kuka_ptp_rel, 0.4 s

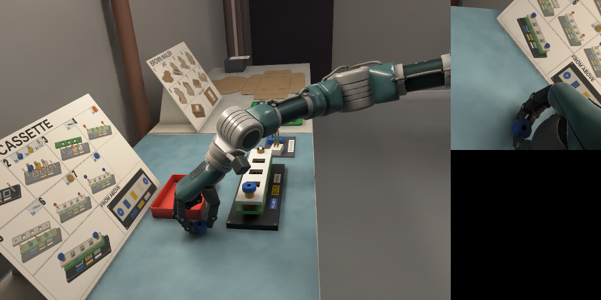R joints 75 21 -79 66 55 -58 34, 719 -17 873, 0 0 -100, 96 28 0, 21, tips 14 27 124, 24 64 125, 6 63 125, -10 43 56, -22 42 51. Torso joints 656. Base. Camera 542 588 1325, 16 -90 -42, -99 -13 -9

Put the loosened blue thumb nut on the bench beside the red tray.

PTP_REL {A1 -0.45, A2 -0.21, A3 -0.07, A4 -0.50, A5 -0.26, A6 0.51, A7 -0.10}
GRIP(6.7)
SET_thumb({thumb_x -1.0, thumb_y -5.3, thumb_z 2.5})
SET_index({index_x 0.9, index_y 3.4, index_z 1.2})
SET_middle({middle_x -0.7, middle_y 2.2, middle_z 1.1})
